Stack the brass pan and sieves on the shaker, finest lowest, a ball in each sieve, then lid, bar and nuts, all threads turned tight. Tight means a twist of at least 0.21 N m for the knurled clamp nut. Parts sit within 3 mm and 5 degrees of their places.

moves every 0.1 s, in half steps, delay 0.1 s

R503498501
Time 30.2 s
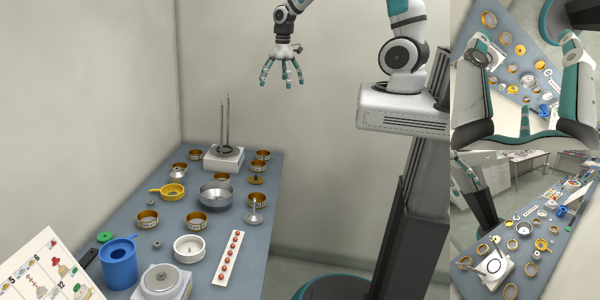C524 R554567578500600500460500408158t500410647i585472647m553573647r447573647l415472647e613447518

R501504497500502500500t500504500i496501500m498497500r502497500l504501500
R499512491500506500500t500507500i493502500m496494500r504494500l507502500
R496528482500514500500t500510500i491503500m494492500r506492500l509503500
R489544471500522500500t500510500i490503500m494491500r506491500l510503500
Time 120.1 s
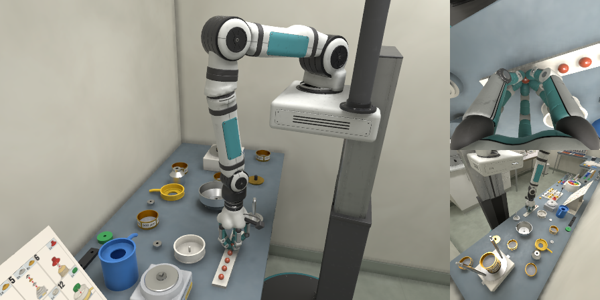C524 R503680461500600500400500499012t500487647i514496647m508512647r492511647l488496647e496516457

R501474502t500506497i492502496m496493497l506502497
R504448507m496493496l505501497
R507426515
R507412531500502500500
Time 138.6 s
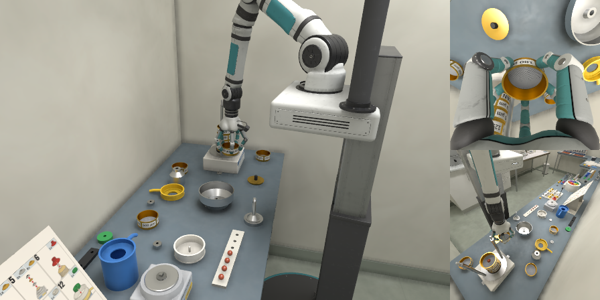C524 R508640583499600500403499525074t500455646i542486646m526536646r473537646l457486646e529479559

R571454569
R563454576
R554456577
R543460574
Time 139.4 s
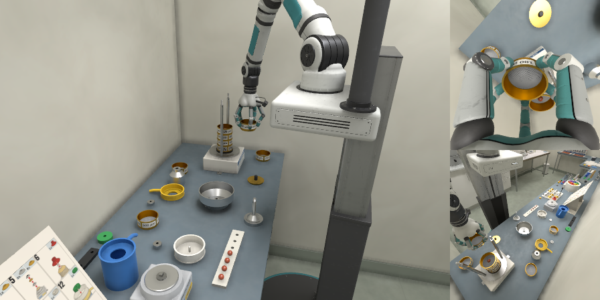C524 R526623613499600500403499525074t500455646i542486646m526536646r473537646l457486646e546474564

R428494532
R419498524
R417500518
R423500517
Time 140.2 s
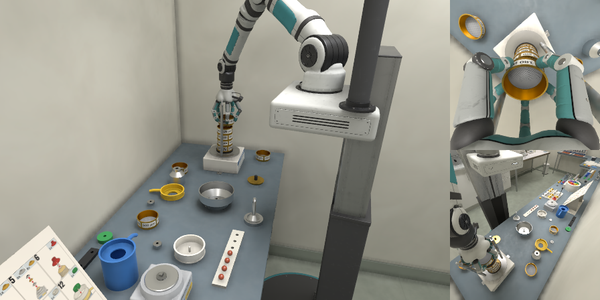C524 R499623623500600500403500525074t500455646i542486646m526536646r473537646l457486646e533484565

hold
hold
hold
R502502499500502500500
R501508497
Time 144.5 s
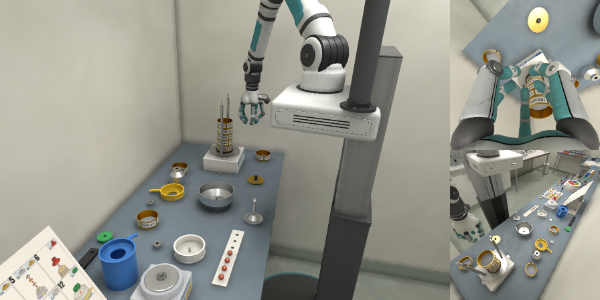C524 R529621601500600500403500523037t500474646i525492646m515521646r484522646l474492646e547468558

R484518402500496500500
R482520398500494500500
R482520394500494500500
R482520394500496500500
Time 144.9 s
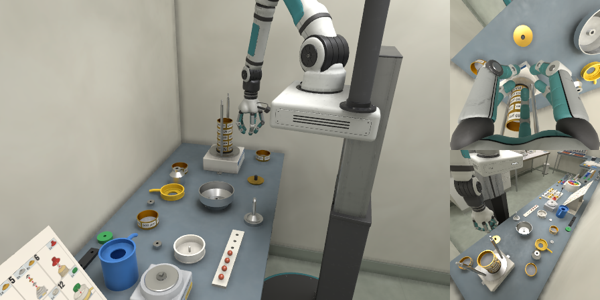C524 R525625583500600500402500520039t500472647i526491647m516522646r484522646l474492646e543466554

R482518394500496500500
R482518394498496501500
R483520396498496501500
R484520395500494500500
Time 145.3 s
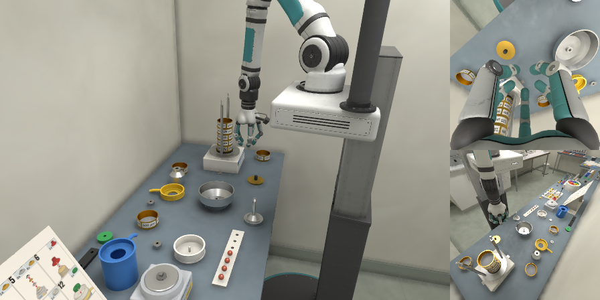C524 R521629560500600500401500517039t500472647i526491647m516522647r484522646l474492646e533466547

R483520396500494500500
R481518397500496500500
R481516397498496501500
R481518397498494501500
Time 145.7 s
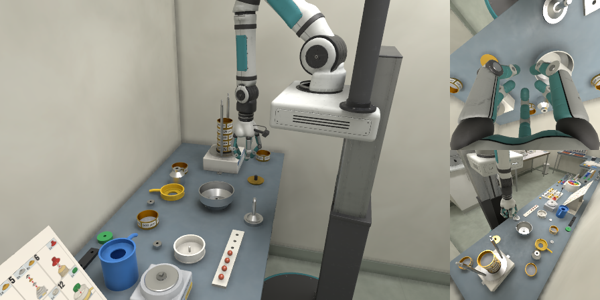C524 R516635534500600501401500513039t500472647i526491647m516522647r484522646l474492646e516470534

R483520396498494501500
R481520397498494501500
R483520396
R483520396498496501500
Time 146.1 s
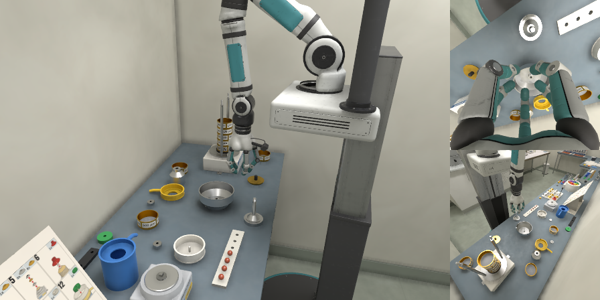C524 R512639514500600501400500509039t500472647i526491647m516522647r484522646l474492646e506474519

R481520397498494501500
R479520398498494501500
R480518399498496501500
R481518401497496499500
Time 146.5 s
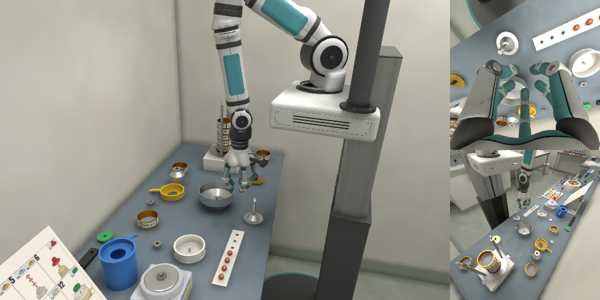C524 R508644489500600501400500505039t500472647i526491647m516522647r484522646l474492646e500480487

R481522404497496499500
R483524407498494501500
R484530413
R485536418498496501500
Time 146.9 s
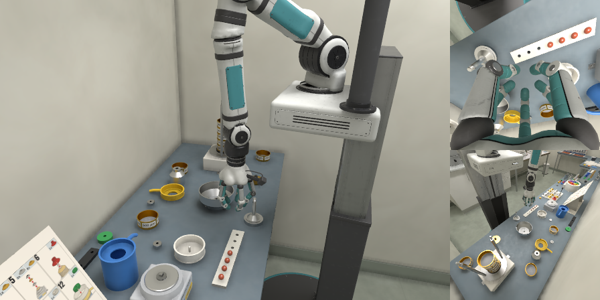C524 R504648471500600501400500502039t500472647i526491647m516522647r484522646l474492646e502483472

R486548424
R489558432498496501500
R491568451
R494568471
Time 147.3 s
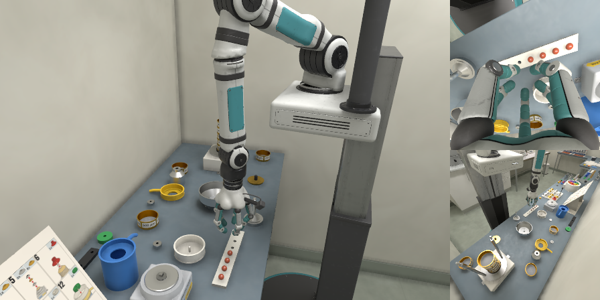C524 R501660455500600501400500500039t500472647i526491647m516522647r484522646l474492646e503494457

R497552488
R501532497
R503514501
R501504502
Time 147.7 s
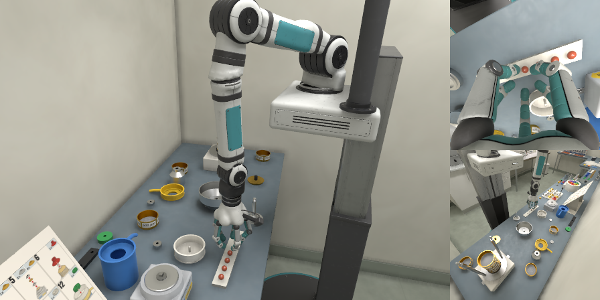C524 R500671452500600500400500500039t500472647i526491647m516522647r484522646l474492646e501506453

hold
hold
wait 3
R502498503
hold
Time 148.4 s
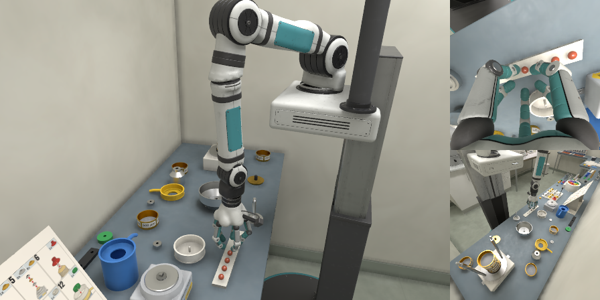C524 R500671452500600500400500500039t500472647i526491647m516522647r484522646l474492646e501506453

hold
hold
R503506501t500504500i497501500m498497500r502498500l503501500
R503518501t500506500i495502500m497496500r503496500l504501500
R501532502499498498500l504501500
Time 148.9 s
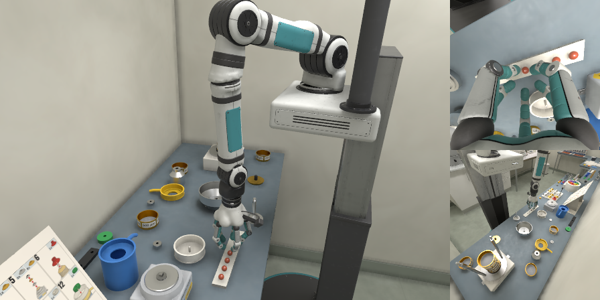C524 R500672453500600500400500500037t500474647i525491647m515521647r484522646l475492646e501507453

R501538502t500506500i495502500m497496500r503496500l505501500
R501534502t500506500i495502500m497496500r503496500l504501500
R501522502t500506500i495502500m497496500r503496500l505502500
R501510502t500506500i495502500m497496500r503496500l505502500
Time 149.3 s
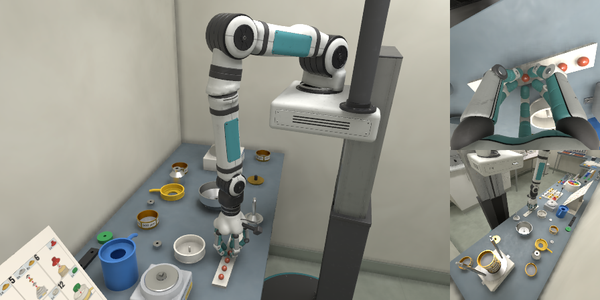C524 R500680453501600500400501499022t500482647i519494647m512516647r488516647l480493647e499515452

Rt500506500i495502500m497496500r503496500l505502500
Rt500506500i495502500m497496500r503496500l505502500
Rt500501500i494502500m497495500r503496500l505502500
Rt500500499i499500499m500499499r503495500l505502500
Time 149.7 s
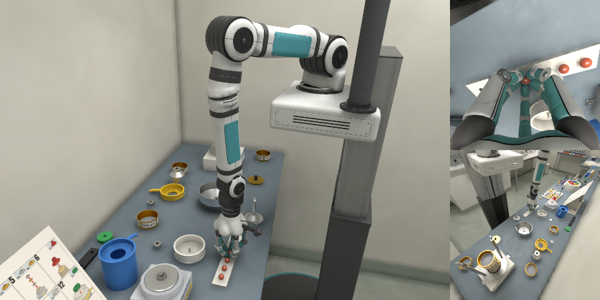C524 R500680453501600500400501499015t500486648i515495648m509513648r491513647l485495647e499516452

Rr500499500l505502500
Rt500505498i495502498m497496498r502498499l502501499
Rt500507497i491503496m495493497r504496496l505501496
Rr504495496
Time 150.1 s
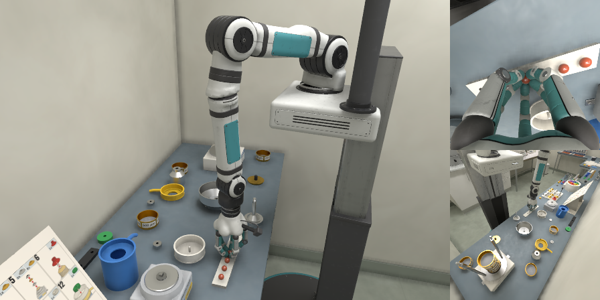C524 R500680453501600500400501499013t500486648i515495648m509513647r491512647l487496647e499516452

hold
hold
hold
R501486502
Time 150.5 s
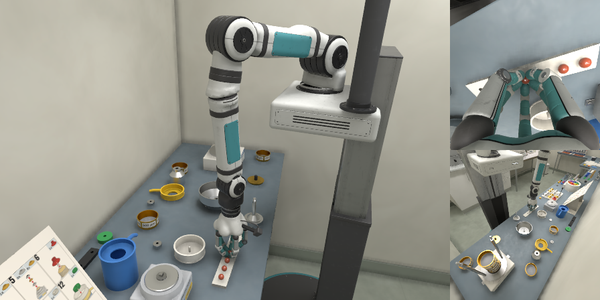C524 R500680453501600500400501499013t500486647i514495648m509512648r492511647l487496646e499516452

R502470503
R502444508
R505422516
R506406532500502500500
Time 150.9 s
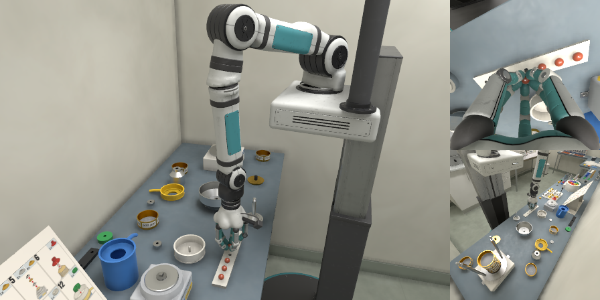C524 R500669454500600499400500499013t500486647i514495648m509513648r491511647l487496646e500505455

R507404550
R509412567502504499500t500506497i491503496m496493496r505495497l505502498
R511424583502504499500t500507497m495492495
R511440594500504500500
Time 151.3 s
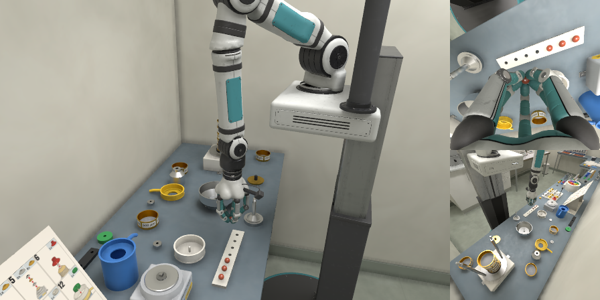C524 R502650468500600500400500502013t500487647i514495648m509512648r491512647l487496646e502486468

R512454603500504500500r505494496l506502497
R512466608500504500500t500506497i491503495
R512474610500506500500
R512478610503506501500
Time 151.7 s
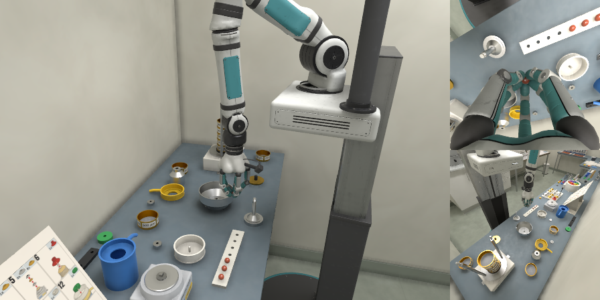C524 R504643488500600499400500504012t500487648i514496648m509512647r491511647l487496647e501479485

R513478609503506501500
R513476609
R514476611502504499500
R516476610502506499500
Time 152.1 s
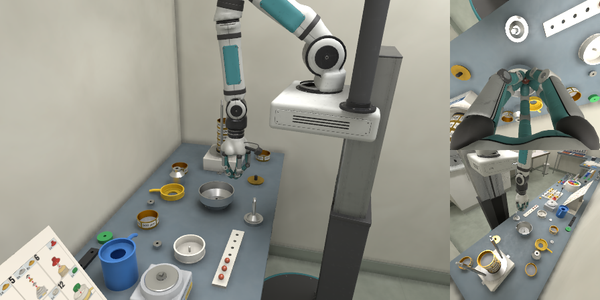C524 R507638515500600499400501508012t500487648i514496648m508512647r491511647l487496647e506473515

R518478609500506500500
R520478608501506502500
R521476610
R521476610502504499500
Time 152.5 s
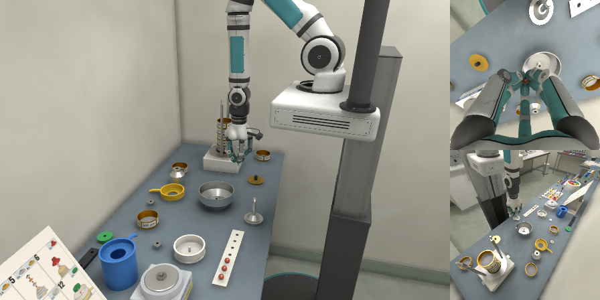C524 R510634535500600499401500512012t500487648i514496648m508512647r491511647l487496647e515470530

R520474612500506500500
R521472614500506500500
R524474612500506500500
R529478609500506500500
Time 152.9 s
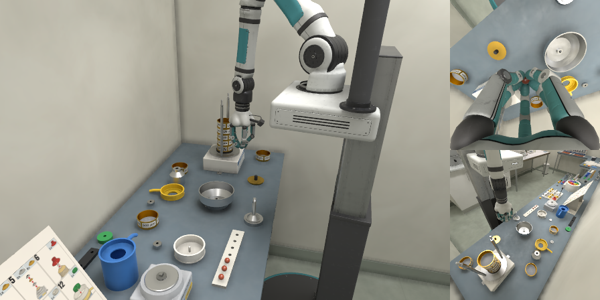C524 R516628562500600499401500516012t500487648i514496648m508512647r491511647l487496647e531466545

R531478608
R532476605503504501500
R532476605502506499500i491504495m496492496r506494496
R532476605502506499500
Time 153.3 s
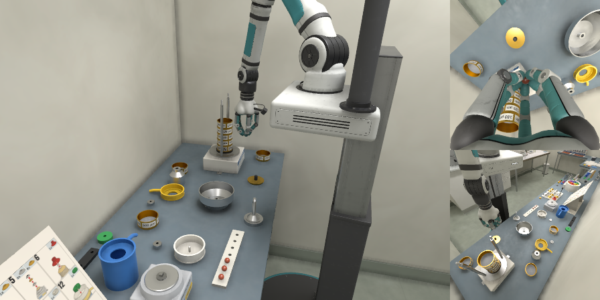C524 R522624582500600499402500520012t500487648i514496648m508512647r491511647l487496647e539465551

R531478603502506499500t500505498i493503496m497493497r505496497l504502498
R527480596r505495496
R519480587502504499500
R499482578l504501498
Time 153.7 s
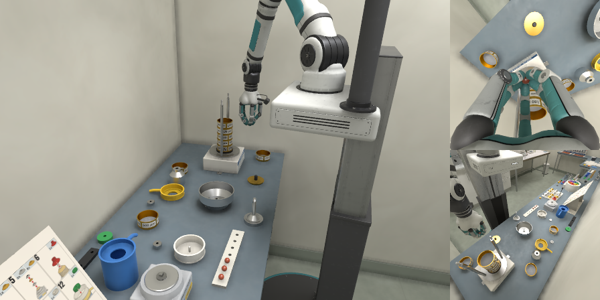C524 R528619606500600500403500524013t500487648i514496648m509513648r492512647l487496647e548468558

R478488570500504500500
R452492555
R431496540
R416498528503500501500
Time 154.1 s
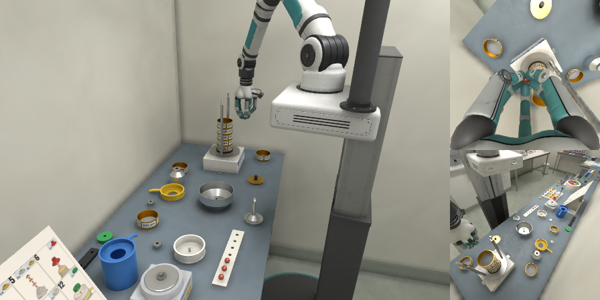C524 R519617619500600499403501525012t500487648i514496648m509513648r492511647l487496647e544474562

R412500521t500505497m497493496r504496497
R423502517
R442506512
R462518507
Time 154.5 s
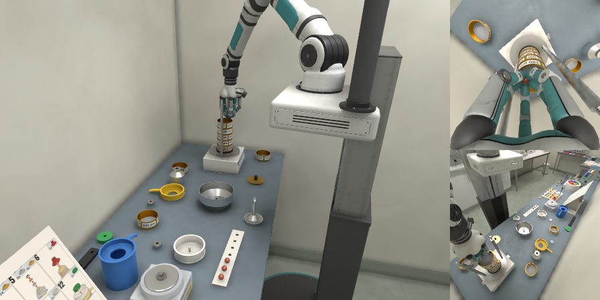C524 R503618623501600500403501525012t500487648i514496648m509512648r492512647l487496647e537479563

R477530505
R491534501
R497528499
R502516499
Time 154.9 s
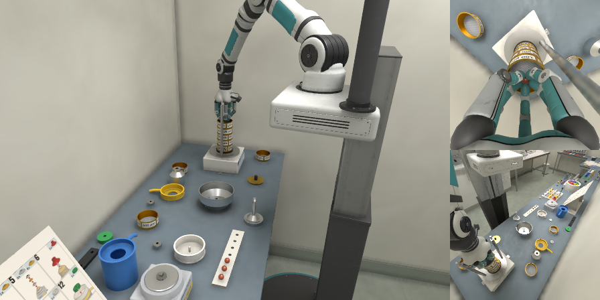C524 R499624624500600500403500525012t500487647i514496648m509512648r492512647l487496647e533485566

hold
hold
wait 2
R501498497
R500498496
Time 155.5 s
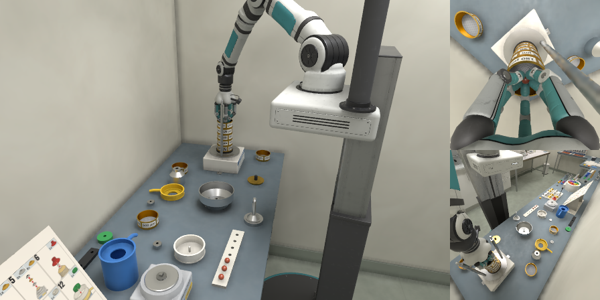C524 R499626624500600500403500525012t500487647i514496648m509512648r492512647l487496647e533486566

hold
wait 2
R502496499t500502499i496502498m498496498r502498499l502501499
R502494499t500501500i499500500m500499500r500499500l501500500
R501490497t500499500i501500500m500501500r500501500l499500500
